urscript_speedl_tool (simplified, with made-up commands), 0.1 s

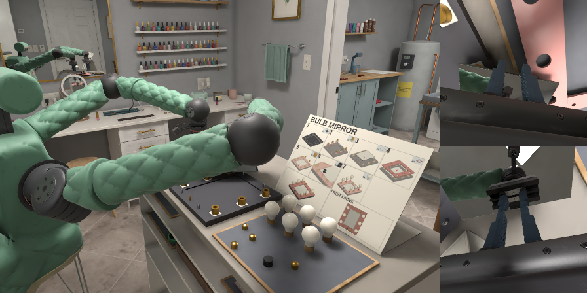R 146 485 1145, 3 100 0, 1 0 100, 23. L -93 487 1149, -3 100 1, 1 -1 100, 24. Base. Camera 552, -1 35 94, 100 2 0

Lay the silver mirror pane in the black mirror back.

right: speedl(in_tool([0.029, -0.079, 0.002, -0.01, 0.00, -0.52]), a=5)
right: rq_move(202)
left: speedl(in_tool([0.030, -0.197, 0.000, -0.02, 0.01, -0.54]), a=5)
left: rq_move(199)
set_base([0.000, 0.000, 0.00])
